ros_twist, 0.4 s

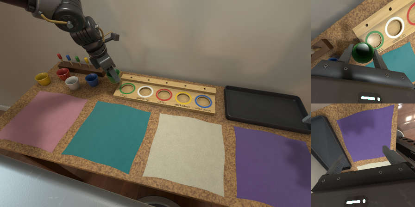R 400 -331 1013, 0 0 -100, -100 -1 0, 110. L 566 332 938, 19 -17 -97, -68 -73 0, 57. Base. Head 16 51. Camera 124 20 1367, 61 17 -78, 27 -96 0

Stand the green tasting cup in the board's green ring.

right_twist: {linear: {x: 0.000, y: 0.000, z: 0.000}, angular: {x: 0.00, y: 0.00, z: 0.00}}
right_gripper: {position: 0.110}
left_twist: {linear: {x: -0.004, y: -0.111, z: -0.013}, angular: {x: 0.00, y: 0.00, z: 0.00}}
left_gripper: {position: 0.053}
cmd_vel: {linear: {x: 0.000, y: 0.000}, angular: {z: 0.000}}
head: {pan: 0.00, tilt: 0.00}
